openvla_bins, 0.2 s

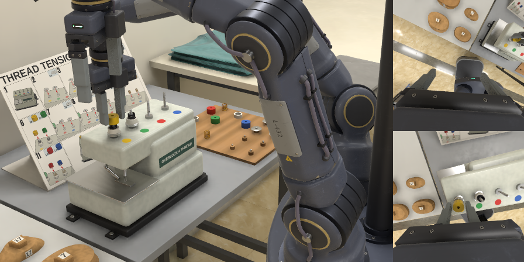R -179 -32 1390, 3 90 43, 70 -33 64, 33. L -154 -81 1051, 3 90 43, 28 -43 86, 110. Base. Camera 808, -3 -90 -43

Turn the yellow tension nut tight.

128 128 128 125 52 91 77 128 128 128 128 128 128 255 128 128 128
